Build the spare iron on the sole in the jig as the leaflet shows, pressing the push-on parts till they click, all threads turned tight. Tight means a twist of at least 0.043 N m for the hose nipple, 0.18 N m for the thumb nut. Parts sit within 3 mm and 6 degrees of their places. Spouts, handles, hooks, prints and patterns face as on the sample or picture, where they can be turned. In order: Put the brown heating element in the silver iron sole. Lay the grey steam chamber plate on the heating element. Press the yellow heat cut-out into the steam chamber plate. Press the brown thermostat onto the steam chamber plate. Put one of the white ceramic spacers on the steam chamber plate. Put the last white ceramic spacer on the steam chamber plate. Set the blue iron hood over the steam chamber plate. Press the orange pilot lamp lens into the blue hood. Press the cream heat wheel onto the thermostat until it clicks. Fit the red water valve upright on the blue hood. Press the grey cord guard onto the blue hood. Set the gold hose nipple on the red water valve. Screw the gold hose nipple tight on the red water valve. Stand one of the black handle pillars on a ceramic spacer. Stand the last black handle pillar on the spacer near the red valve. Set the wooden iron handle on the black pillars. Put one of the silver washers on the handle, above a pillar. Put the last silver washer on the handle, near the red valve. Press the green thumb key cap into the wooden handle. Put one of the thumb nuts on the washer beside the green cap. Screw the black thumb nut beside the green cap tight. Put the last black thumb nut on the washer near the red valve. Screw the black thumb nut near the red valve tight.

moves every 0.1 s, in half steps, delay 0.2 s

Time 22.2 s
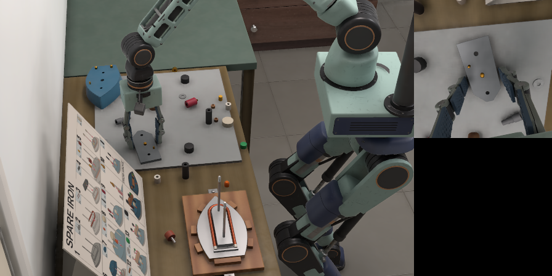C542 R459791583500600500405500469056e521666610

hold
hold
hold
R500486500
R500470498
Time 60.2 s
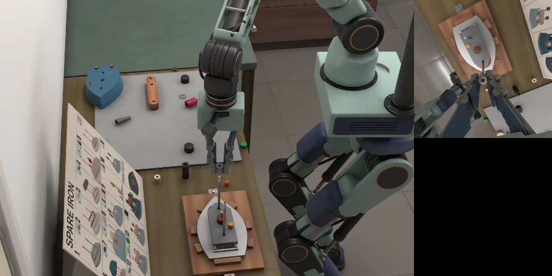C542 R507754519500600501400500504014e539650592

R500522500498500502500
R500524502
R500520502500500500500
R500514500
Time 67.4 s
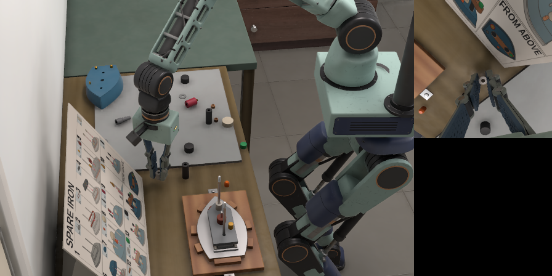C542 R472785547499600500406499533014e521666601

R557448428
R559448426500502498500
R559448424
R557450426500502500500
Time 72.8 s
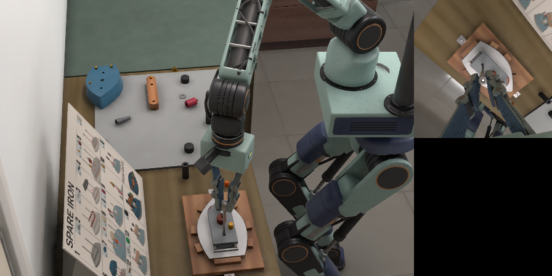C542 R510760499499600501407499537014e537658576

hold
R498504498
R500506500
R502506500
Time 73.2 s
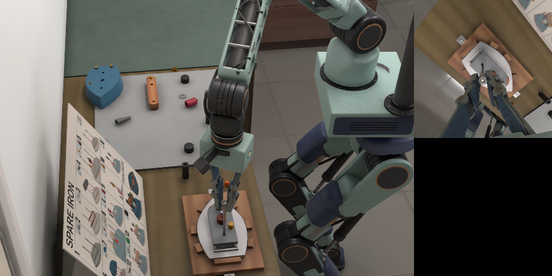C542 R510760499500600501407499537014e536658575

hold
hold
hold
hold
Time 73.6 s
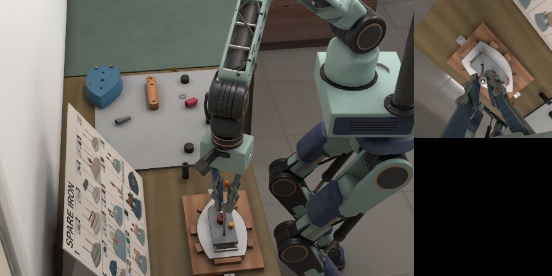C542 R510761499499600501407499537014e536658575

R500510500
R500524500
R500544500
R500556498
R500560498
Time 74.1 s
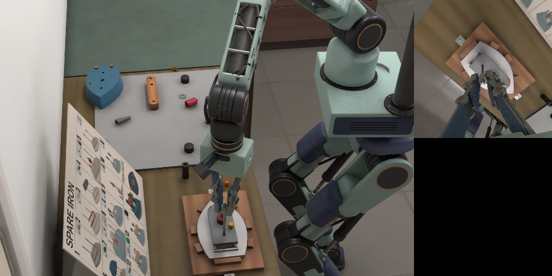C542 R510766499499600501407499537014e535660574

R500558500
R500550500
R500540500e487520495
R500528500
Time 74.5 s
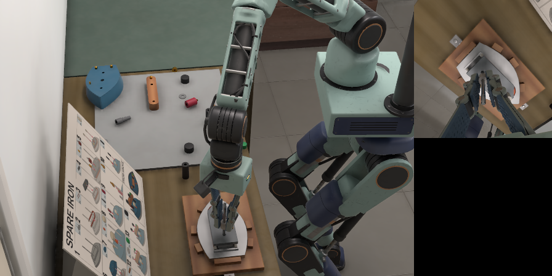C542 R510779499499600501407499537014e532665571

R500514500500500500510
hold
hold
hold
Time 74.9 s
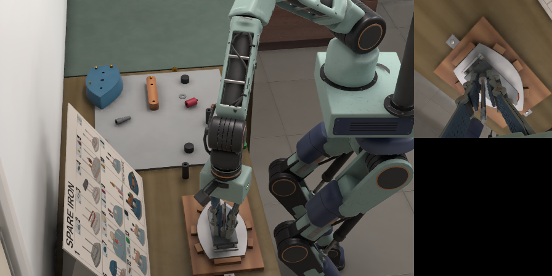C542 R510783499499600501407499537021e531668570

hold
hold
R500484500
R500464500
R500436500
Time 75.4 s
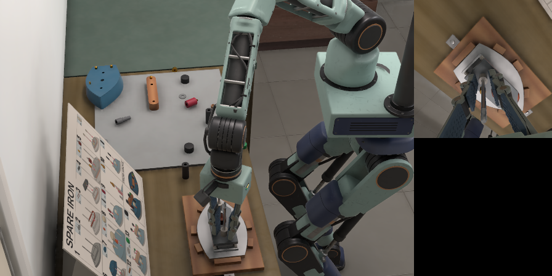C542 R510782499499600501407499537024e531667571

R500414500
R500400502
R498394504
R491410515
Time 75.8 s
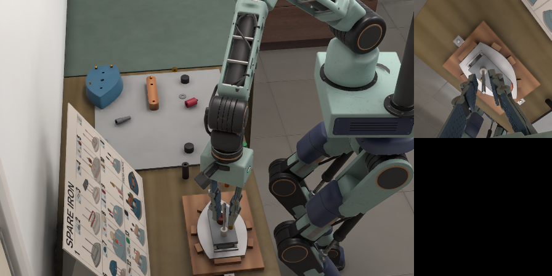C542 R510764499499600501407499537024e536660575

R483436530502498500500
R465468556504496498500
R455496575506492497500e486492544
R448514585506492497500e483496548
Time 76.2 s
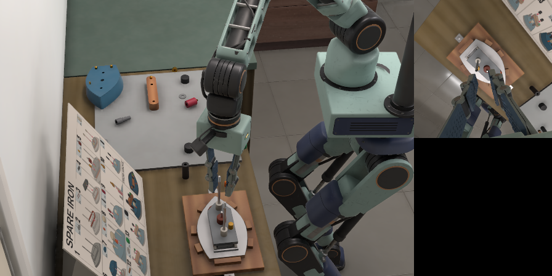C542 R506750505499600502407499535024e539654581

R446518590506492499540e484496546
R447520592506492499540
R447520592506492497540
R445520592506492497540
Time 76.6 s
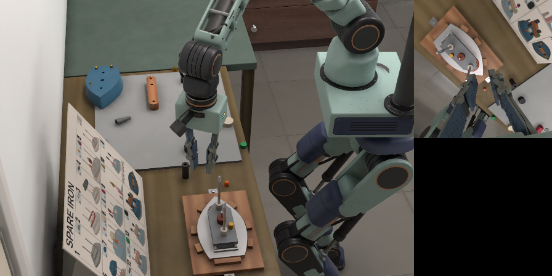C542 R495753525500600506404499530033e536653592

R443520594508492499540
R445518594508492499540
R447518592506492497540
R445520594506492497538
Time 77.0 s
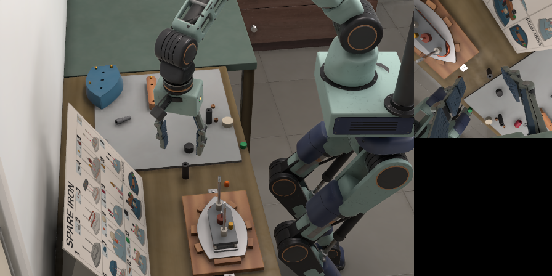C542 R483757545502599511403499524088e533653600

R445520592506492499500
R444520590506492499500
R445520594506492499500e480522538
R447520592506492497500
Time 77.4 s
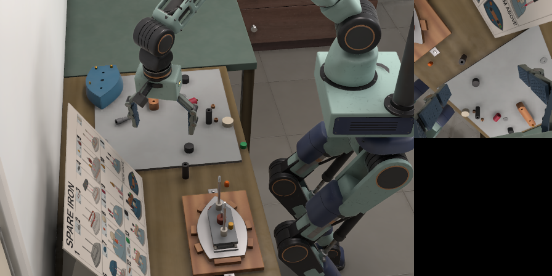C542 R471761565503599514401500517126e529656608

R445518594506492497500
R443518594506492499500
R445520592506492499500
R445520592506492499500
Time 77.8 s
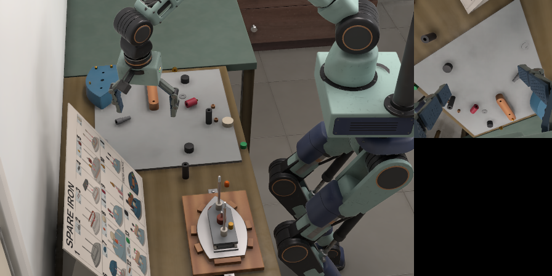C542 R459766585504598518401502511126e525662615

R445520592506492497500
R447518592506492497500
R447518592506492499500
R444518590506492499500e474548525
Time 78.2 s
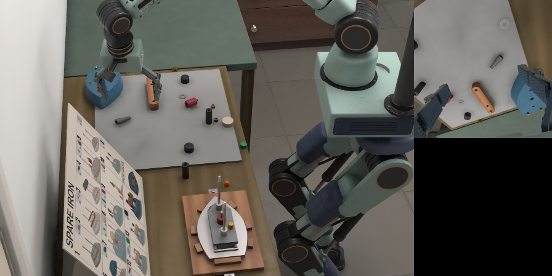C542 R447770605505597522400504505126e519670621

R445520592508492497500e474554521
R445520592506492497500e471558517
R445520592506492499500e471562513
R448518587506494499500
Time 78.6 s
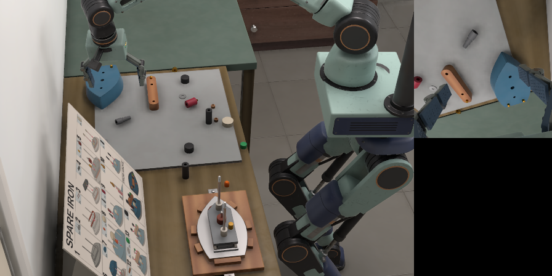C542 R435774625506596527400506499126e513682626

R452518581506494499500
R462512560506494499500
R476508539504496500500
R488504517
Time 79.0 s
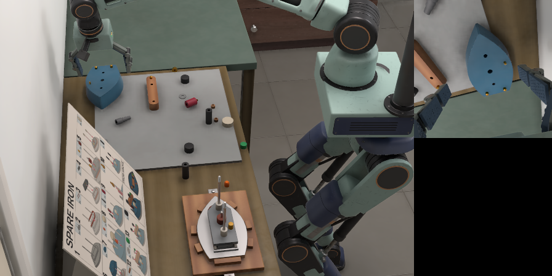C542 R426777642507595530400508495126e508697626

hold
hold
hold
R498506500
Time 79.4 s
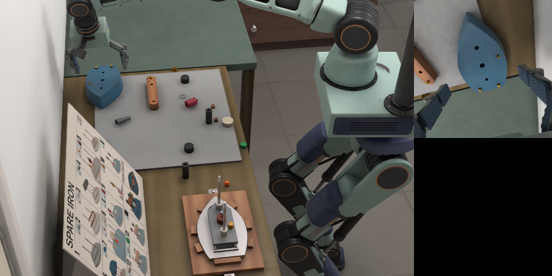C542 R424778644506595531400508495126e507700625

R500514500
R500528500
R500538500
R500538500
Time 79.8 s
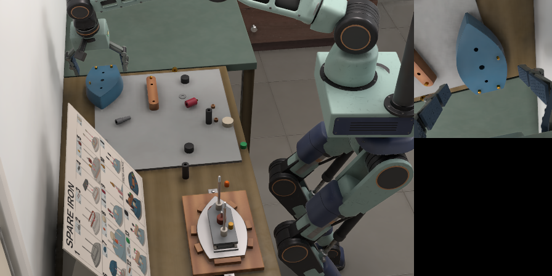C542 R424781644506595531400508495126e506701625

R500532500
R500522500
R500512498
hold
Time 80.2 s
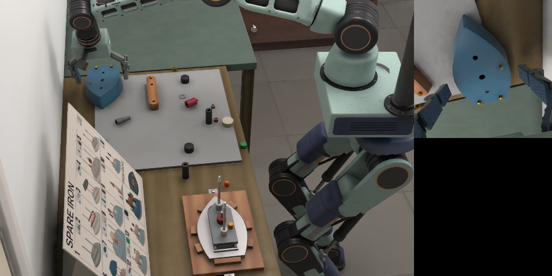C542 R424788644506595531400508495126e506705625

R500500500
hold
R500500500500500500463
R500500500
hold
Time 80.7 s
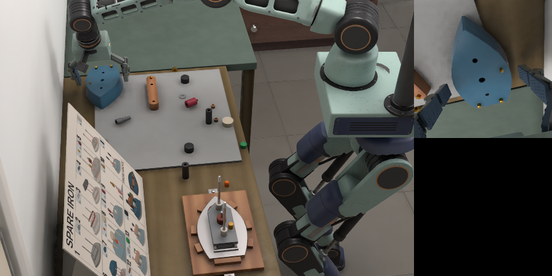C542 R424788644506595531400508495126e506705625

hold
hold
hold
hold
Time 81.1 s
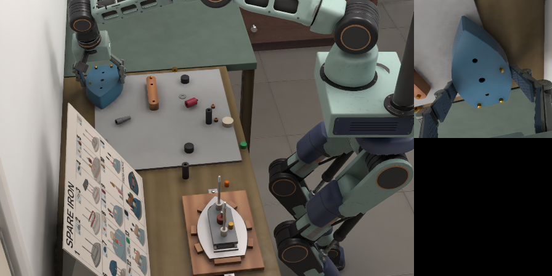C542 R424788644506595531400508495101e506705625

hold
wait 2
R500492500
R502482498
R507468491498506502500
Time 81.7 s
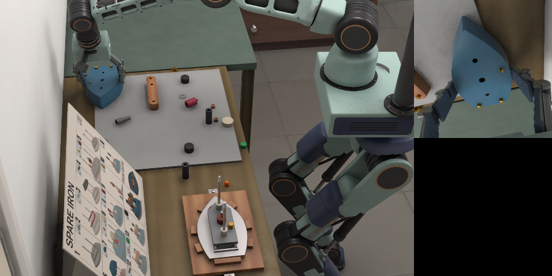C542 R424788644506595531400508495100e506704625

R514462479498514504500
R522462462497524508500
R533472449495532509500
R538476440493538509500
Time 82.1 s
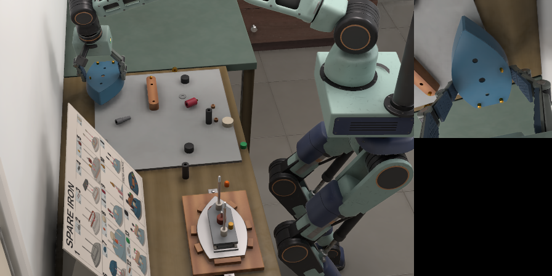C542 R427781640505595529400504504100e508695626

R540476438493540509500e523446506
R540478438493540509500
R540478436493540509500
R540478434493540507500
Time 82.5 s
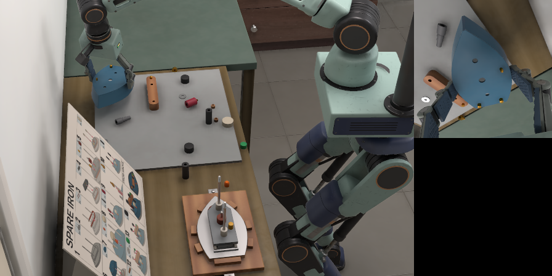C542 R435776627505597523406497533100e514682627

R540478436493540507500
R538478436493540507500
R540476436492540505500
R540478436492540505500
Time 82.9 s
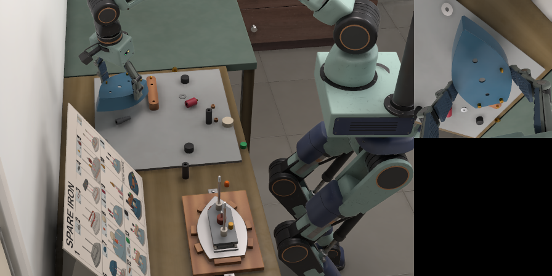C542 R444772613505598517420494560100e519671624

R538478438492540505500
R540478438492542503500
R540478436494540503500
R540478436494540503500
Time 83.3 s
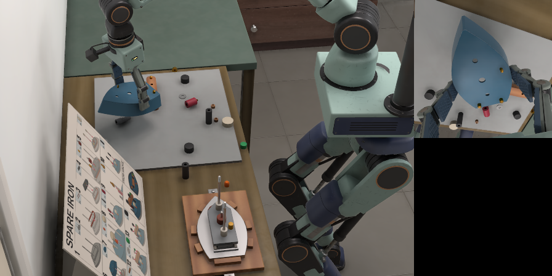C542 R453767599505599510442495582100e524663620

R538478438492540503500
R538478438492540501500e523474488
R540478436492542499500
R540478434494542499500
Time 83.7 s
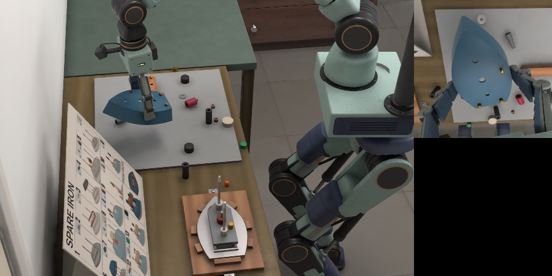C542 R461763585505600503469498595100e530656616

R540478438494540499500
R540478438494540499500
R540478438492540499500
R540478436492540497500
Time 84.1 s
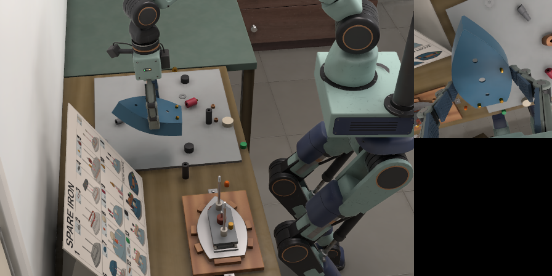C542 R470758571505600497501503600100e536651611

R538478436494540497500
R540478436494540497500
R540478436493540495500
R538476438493540495500
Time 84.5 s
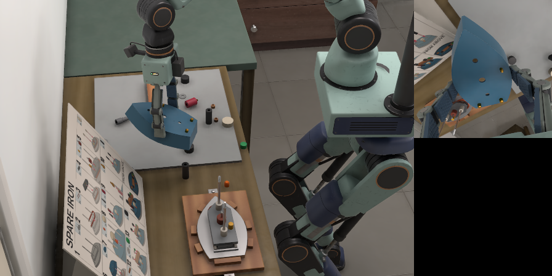C542 R478754557505599490531508595100e542646606

R538478438493542495500
R540478438493540493500
R540478436491538493500
R540478434491540493500
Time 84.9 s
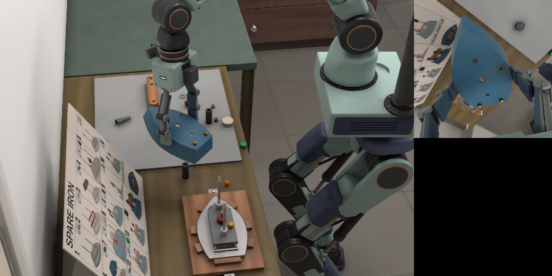C542 R487749544505599484559510580100e548643602

R540478438493540491500
R538478438493540491500
R538478436493540491500e517494488
R540478436493538491500
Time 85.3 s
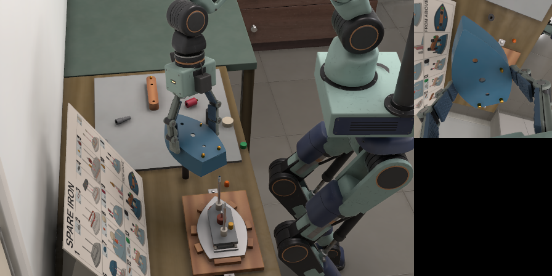C542 R495745530505597477581510558100e553640598

R540478438493538489500
R540478438493538489500
R536482440493538489500
R529500451493530491500
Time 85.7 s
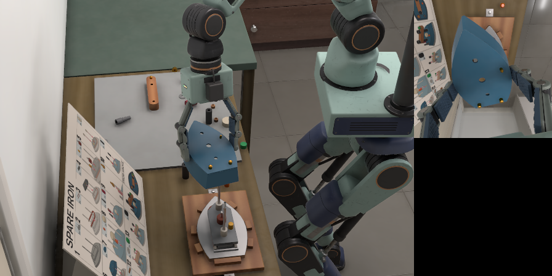C542 R504740516504596471595505532100e557639594

R523518464495522492500
R514540479497512494500
R505552491498504498500
R500546500
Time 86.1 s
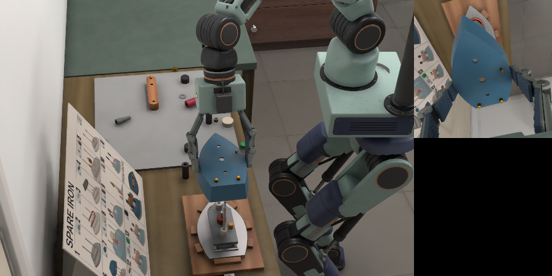C542 R509744507504594467599500515100e557640591

R500530502
R500512502
R500504500
hold
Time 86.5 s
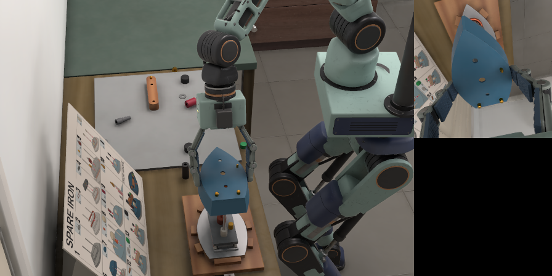C542 R509751507504594466599501515100e554641590

hold
R500506502
R500516502
R500528500
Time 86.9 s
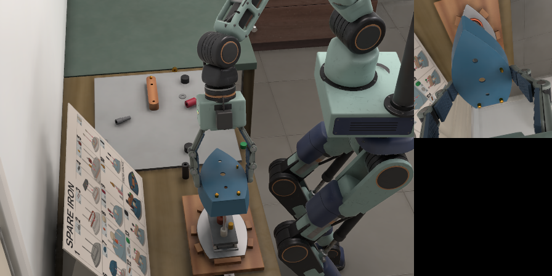C542 R509751507504594467599501515100e554641590

R500536500
R500536500500502500500
R500532500
R500526500
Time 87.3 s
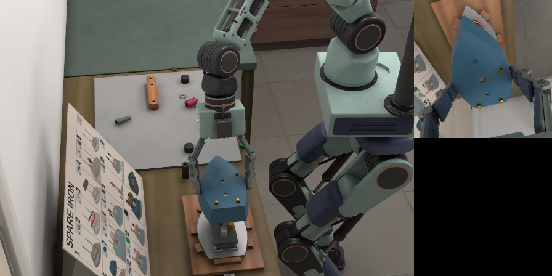C542 R509759507504594467599500514100e550643588

R500520500
R500520500
R500524500
R500520500
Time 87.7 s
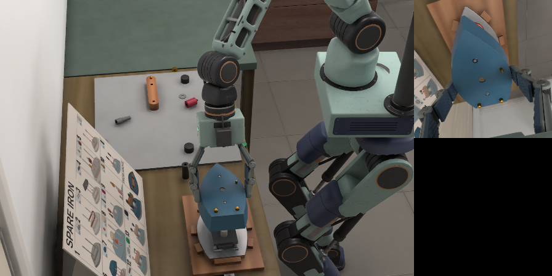C542 R509764507504594467599500514100e548645587

R500512502
R500504502
R500502500
hold
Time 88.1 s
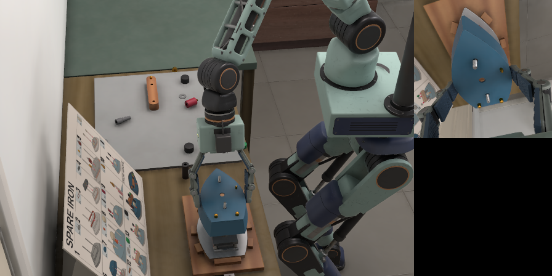C542 R509767507504594467599501514100e547646586

hold
R500510500
R500526500
R500546500
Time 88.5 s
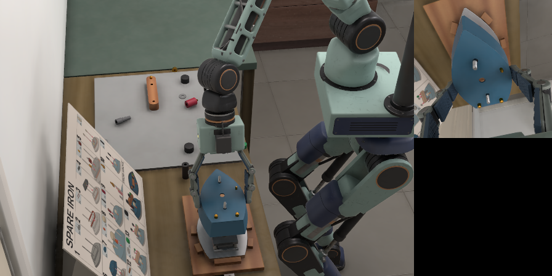C542 R509768507504594467599501514100e546647586

R500558500e467528487
R500558500e467528487
R500546502e477524488
R500530502e487516491
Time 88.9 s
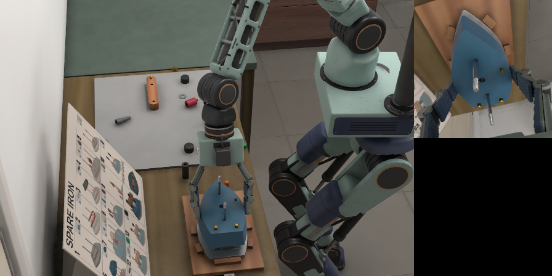C542 R509780507504594467599500514100e540652583

R500516500502500500516e491508495
Re496502496
R500500500
hold
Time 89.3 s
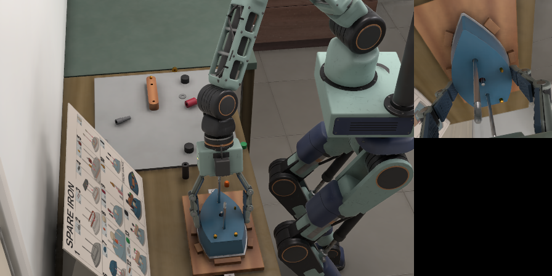C542 R509784507504594467599500514107e538654581

hold
hold
R501492512502502500500
R503480526506504499500
R504462546512510499500
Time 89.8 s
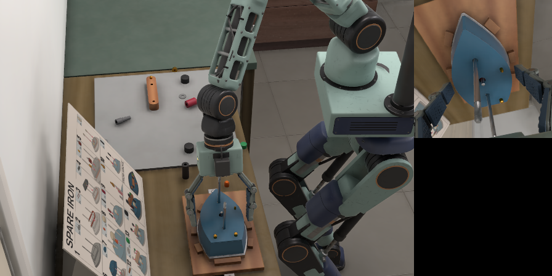C542 R509784507504594468599500514116e538654582

R506450564516514498500
R509442573518516498500
R508438580520516498460
R508436582522516500460
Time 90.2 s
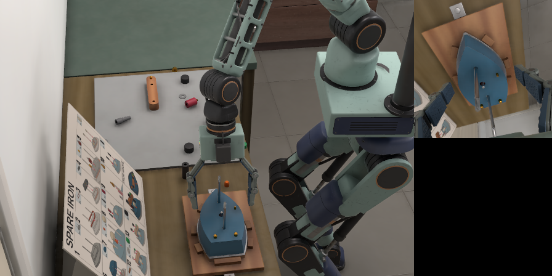C542 R510775519503597476600499505116e549645585

R508436582522516500460
R508442580522516500460
R507454574520516500460
R506486558516512500460
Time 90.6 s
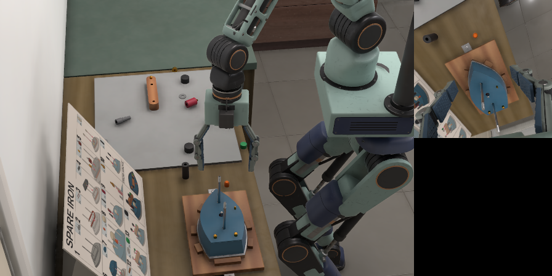C542 R512761536501599490600499493090e563637591

R504524540512508501460
R502566520508504499473
R499590506
R500598502
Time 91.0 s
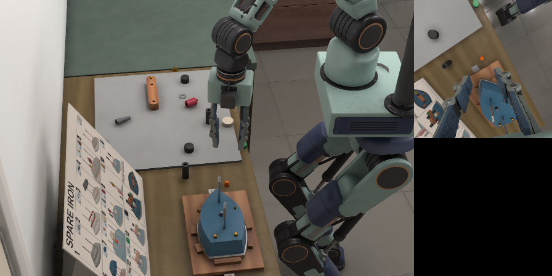C542 R513761547500600500599500484032e564637591

R500588500
R500566500
R500544500e473520489
R500518500
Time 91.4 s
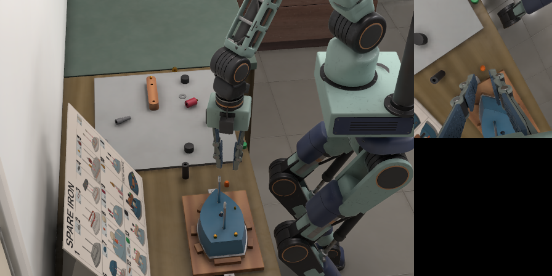C542 R513781548500600501599500484027e553643583

R500504500
hold
R500500500
R500502500
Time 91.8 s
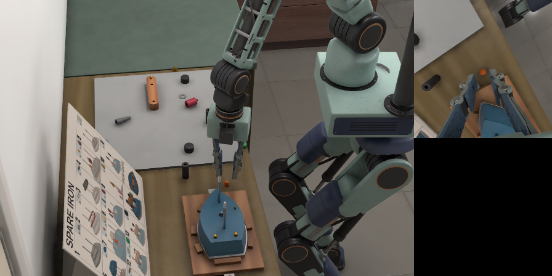C542 R513785548500600501599500484027e551645583

R500510500
R500520500
R500532500
R500538500
R500530500
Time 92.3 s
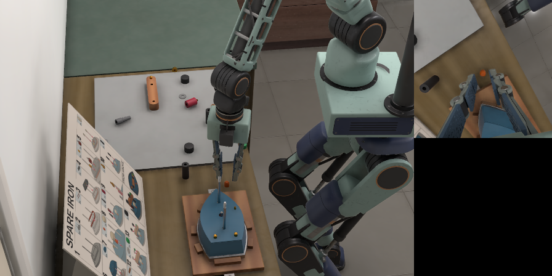C542 R513788548500600501599500484027e549647581

R500516500
R500506500
R500502500
hold
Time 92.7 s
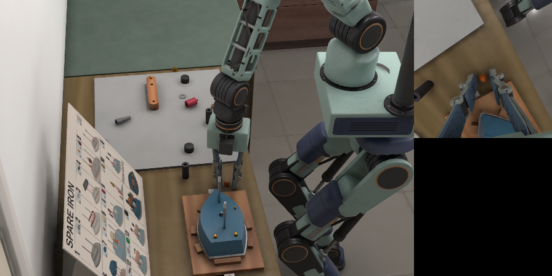C542 R513793548500600501599500484027e546649579

R500500500500502500473
hold
hold
hold
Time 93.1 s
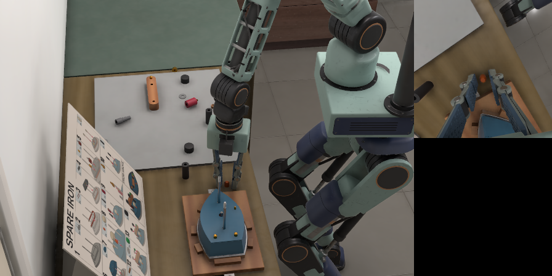C542 R513793548500600501599500484016e546649579

hold
hold
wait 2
R500488500
R500474500
